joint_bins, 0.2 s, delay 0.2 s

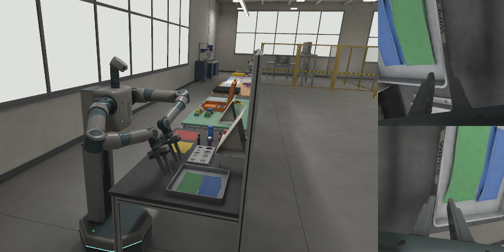R joints 69 66 -82 128 -127 75 -23, 560 -344 96, 42 -1 -91, 91 -3 42, 26. L joints 95 -2 -111 103 -115 75 21, 565 -126 97, 42 -1 -91, -91 2 -42, 26. Torso joints 736. Base. Camera 990 -1729 832, -21 93 -29, 97 23 3

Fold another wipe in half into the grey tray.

133 112 127 137 141 146 148 58 131 144 129 147 139 126 127 58 126 128 128 128
